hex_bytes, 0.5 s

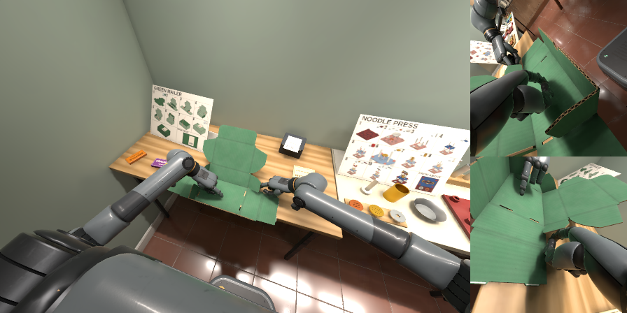R 169 646 364, -7 100 4, -73 -8 68, 0, tips 36 77 94, 30 111 120, 6 40 65, -13 38 60. L -118 635 386, 0 98 19, -96 -6 29, 0, tips 35 -78 94, 30 -112 120, 6 -40 65, -13 -38 60. Head 18 47. Camera 1453, 0 73 68, 100 0 0

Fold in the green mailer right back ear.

AF98646947EB7B0B62FFF8008008007F97EB8048008008008008008007EA7DE7FE8017FF808FFF80080080080580E806800800800800800800800800
